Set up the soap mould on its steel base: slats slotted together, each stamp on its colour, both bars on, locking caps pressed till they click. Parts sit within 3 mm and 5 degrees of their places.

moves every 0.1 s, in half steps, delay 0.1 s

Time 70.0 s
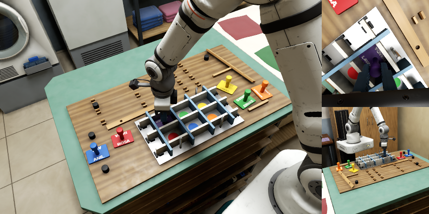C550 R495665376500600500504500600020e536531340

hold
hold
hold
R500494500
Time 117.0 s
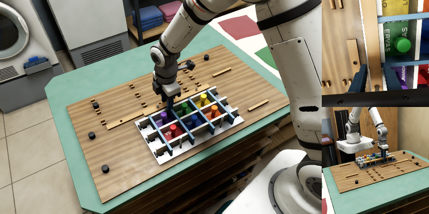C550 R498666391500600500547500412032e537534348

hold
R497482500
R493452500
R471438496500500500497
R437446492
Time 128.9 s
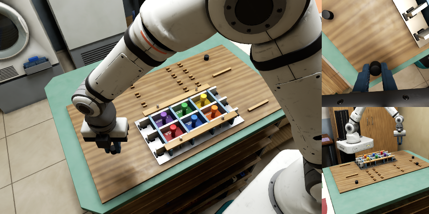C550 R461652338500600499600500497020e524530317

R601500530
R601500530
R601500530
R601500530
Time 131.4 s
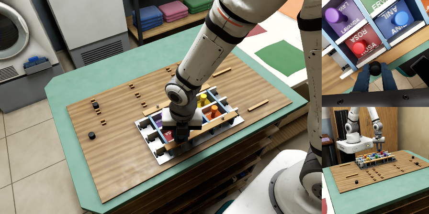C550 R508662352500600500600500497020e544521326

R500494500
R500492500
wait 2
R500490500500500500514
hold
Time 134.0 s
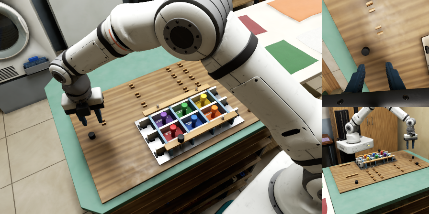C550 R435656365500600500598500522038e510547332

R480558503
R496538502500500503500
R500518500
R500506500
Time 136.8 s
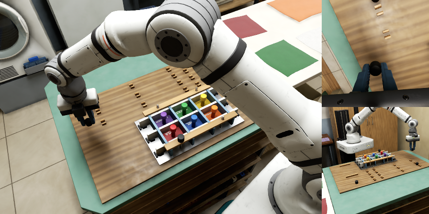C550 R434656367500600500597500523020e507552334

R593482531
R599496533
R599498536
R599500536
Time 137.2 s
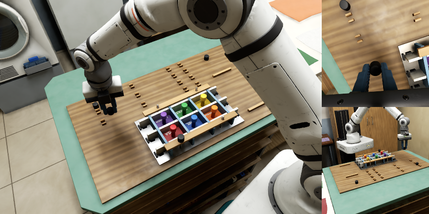C550 R454652374500600500597500523020e519540335

R598500535
R599500533
R597500532
R587500530
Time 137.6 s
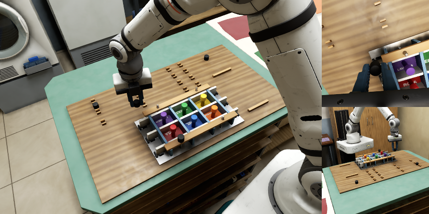C550 R472652380500600500597501523020e530533338

R572502526501500498500
R549504517
R527502510
R512502504
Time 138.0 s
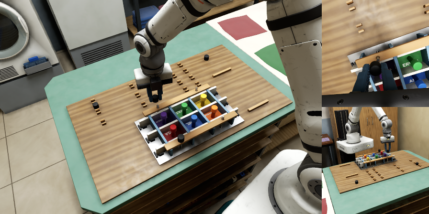C550 R489652386500600500597500523020e538529340

R506502502
R503502502
hold
hold
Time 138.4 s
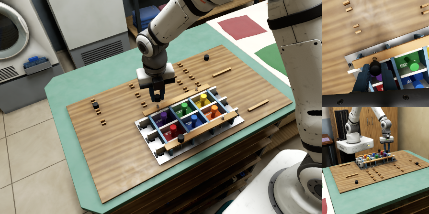C550 R490653387500600500597500523020e539529340

hold
R498520499
R498538499
R498538499
R500526500
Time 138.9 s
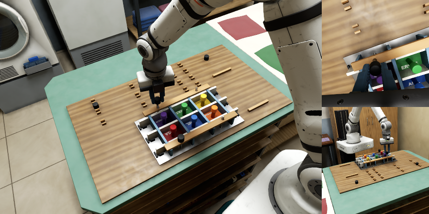C550 R490657386500600500597500523020e537531342

R501520498
R500518500
R499518502
R500516500
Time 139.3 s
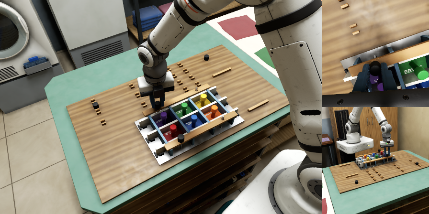C550 R490662386500600500597500523020e535533344

R500514500
R500512500
R500502500
R500494500
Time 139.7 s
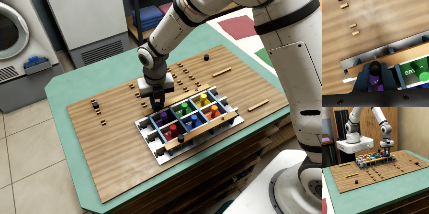C550 R490663386500600500597500523020e534534344

R500492500
hold
hold
R500492500500500500514
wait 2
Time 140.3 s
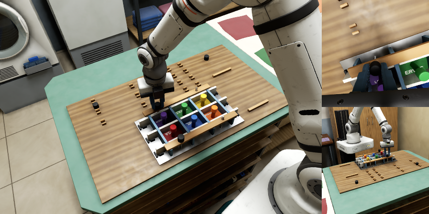C550 R489663386501600500597500523020e534533344

hold
hold
hold
R492486501
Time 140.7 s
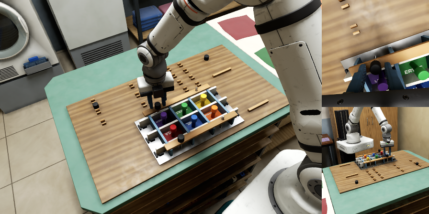C550 R489662386500600500597500523034e535533343

R475462507500498500500
R448454512500494500503
R418466518500490500500
R398484523500486500500
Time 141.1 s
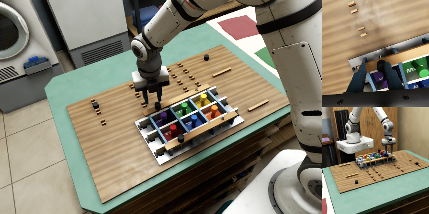C550 R484655388500600500597500525034e534532342

R393496527500486500500
R394498525500488500500
R394498525500488503500
R394500525500486503500
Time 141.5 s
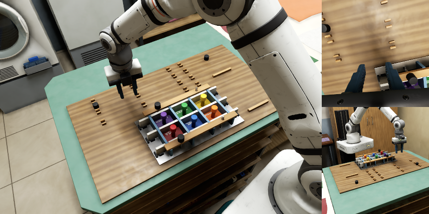C550 R462653393501600500594499534037e523543345

R394502525502486501500
R395510524500486500500
R399524524500488500500
R422542521500490503500
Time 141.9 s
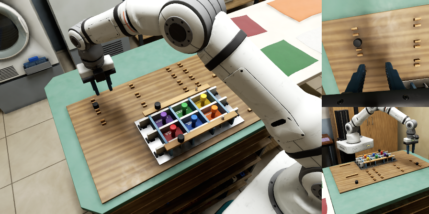C550 R439654399501600500590499544037e510560350

R456558510
R483554503
R494536501
R499518502
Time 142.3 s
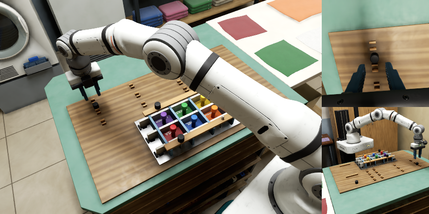C550 R428665401500600500588500548037e502577352

hold
hold
R501500498
hold
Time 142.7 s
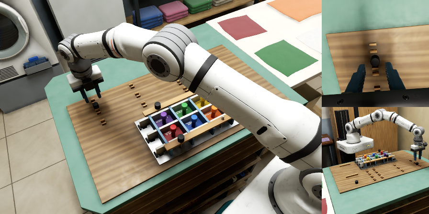C550 R427667402500600500588500548037e501578353

hold
R501520498
R500542497
R500546497
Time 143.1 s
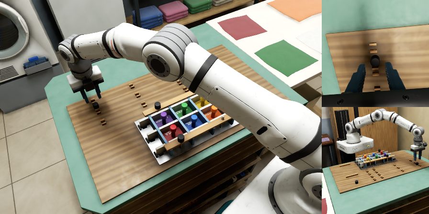C550 R428669401499600500588500548037e501578353

R500534500
R501520498
R501512498
R500506500
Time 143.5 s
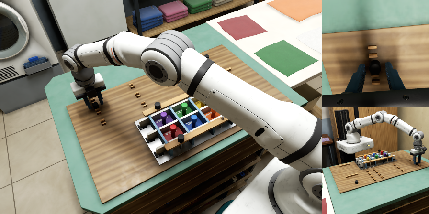C550 R428676401500600500588500548037e500582353

hold
hold
R500498500500500500473
hold
hold
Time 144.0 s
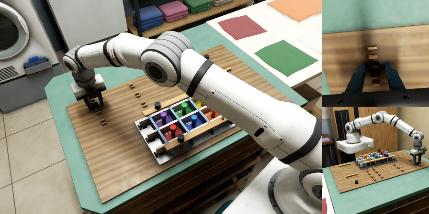C550 R428677401500600500588500548037e500583353

hold
hold
hold
R500496500
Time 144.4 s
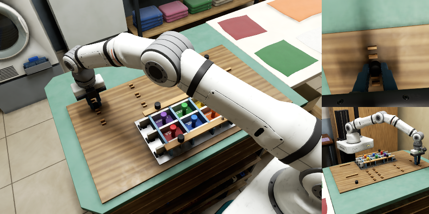C550 R428677401500600500588500548021e500583354

R500474500
R500448500
R501420498
R508406499
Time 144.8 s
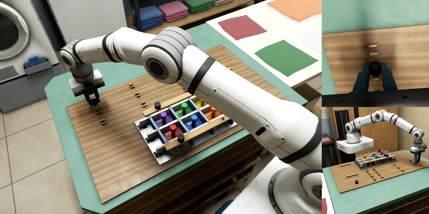C550 R428670401500600500588500548021e501580353

R533412501
R562430502
R587458505
R601482506
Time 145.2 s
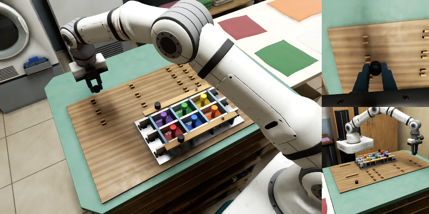C550 R436653401499600500588501548021e507565351

R607496505500500497500
R606498506
R606498506
R606500506
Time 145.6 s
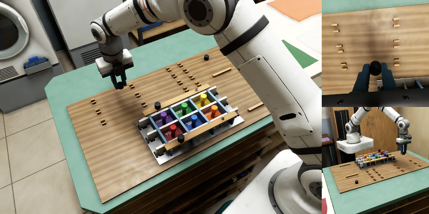C550 R459652403500600500588500548021e520548350

R607500505
R607500505
R606500506
R606500506
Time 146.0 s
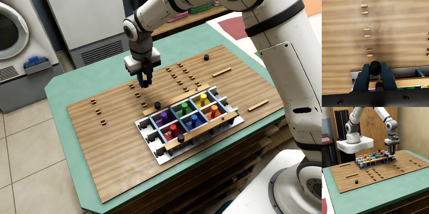C550 R482652404500600500588500548021e532538349

R606500506
R605498503
R604498505
R603500507
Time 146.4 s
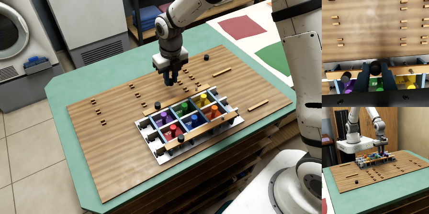C550 R504652405500600500588500547021e544531349

R594502505
R578502504
R552502503
R530502502
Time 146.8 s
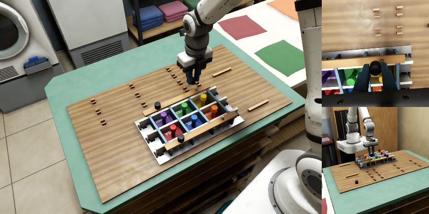C550 R523652406499600500588501547021e554527348

R514504500
R507502500
hold
hold
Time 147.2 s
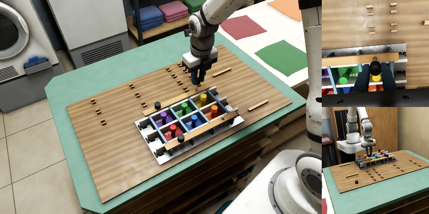C550 R526653406500600500588500547021e556527348

hold
R499520502
R499538502
R499538502
R498526499
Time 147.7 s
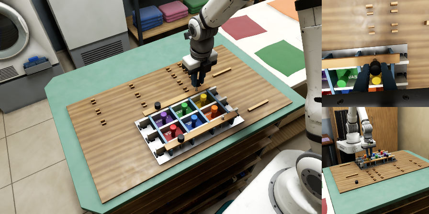C550 R526657406500600500588500547021e555528351

R500520497
R500522500
R502520501
R500516500
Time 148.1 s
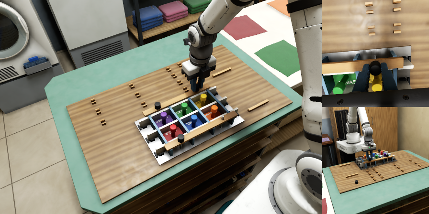C550 R526662406500600500588500547021e553531354

hold
hold
R499504502
R500496500
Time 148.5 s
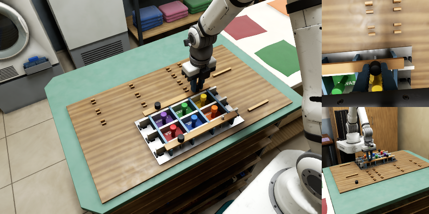C550 R526662406500600500588500547021e553531354

R500494500
hold
hold
R500494500500500500513
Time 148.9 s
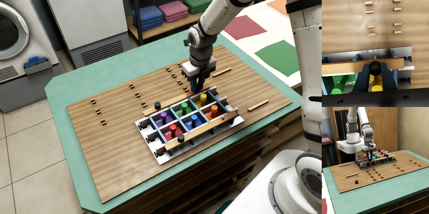C550 R526662406500600500588500547021e553531354

hold
hold
R500498500
R503486510
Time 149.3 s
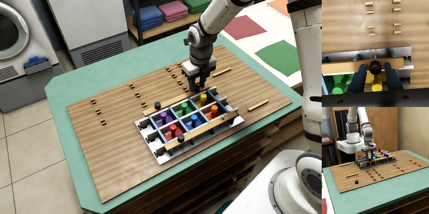C550 R526662406500600500588500547034e553530353

R509460529
R518452554500500500504
R526468582
R530488600
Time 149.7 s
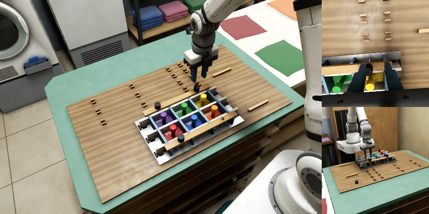C550 R528654414499600500588500547034e556529353

R531496608
R531498608501500498500
R530498607
R530500607
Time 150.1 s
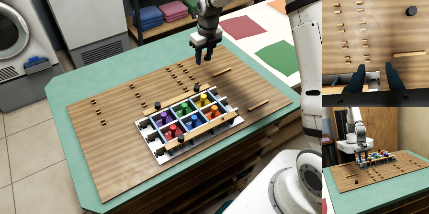C550 R535653437500600499588500547038e558537365

R533500606
R532508604
R529522601
R524542581
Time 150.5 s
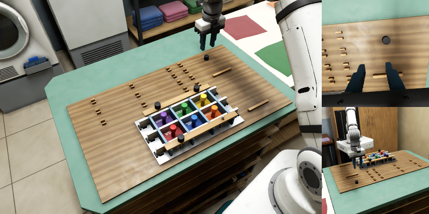C550 R542655460500600499588500547038e561550378

R514560546
R505556518
R499538504
R500518500
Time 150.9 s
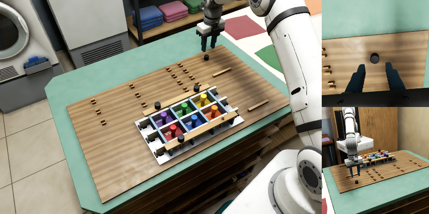C550 R544665469500600499588500547038e562564387

R501508498
hold
hold
hold
R498520499
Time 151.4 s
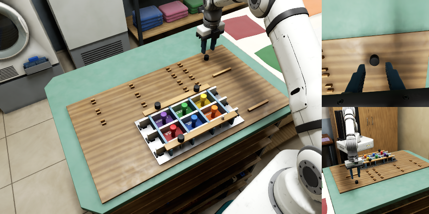C550 R545667469500600500588500547038e562565388

R497542498
R498546499
R500534500
R500520500
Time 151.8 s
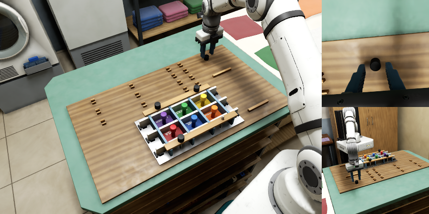C550 R544674469500600500588500547038e561569389

R500512500
R500506500
hold
R501500498500500500472
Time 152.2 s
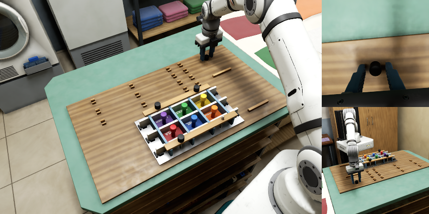C550 R544677469500600500588500547038e561571390

hold
R500498500
hold
hold
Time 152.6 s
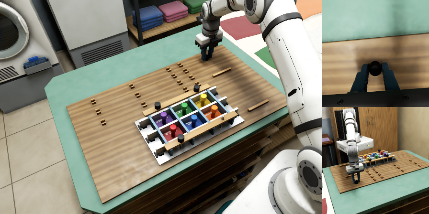C550 R544677469500600500588500547021e561571390

hold
R500496500
R500472500
R501442498
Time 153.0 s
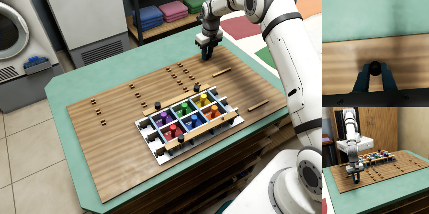C550 R544676469500600500588500547020e561570390

R501414496
R501400488
R500412458
R501436422
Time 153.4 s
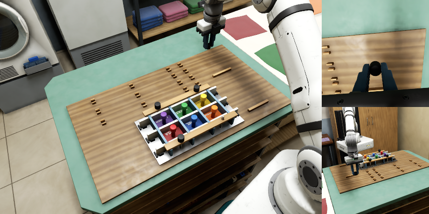C550 R544658467500600500588500547020e562561385

R501466398
R501488391
R501498388
R500500385
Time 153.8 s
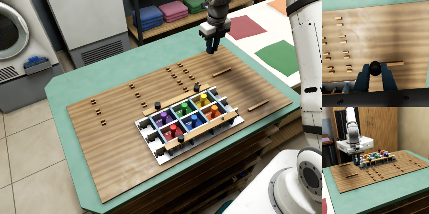C550 R544652446500600501588500547020e563543372

R502500384
R500500385
R501500388
R502500386
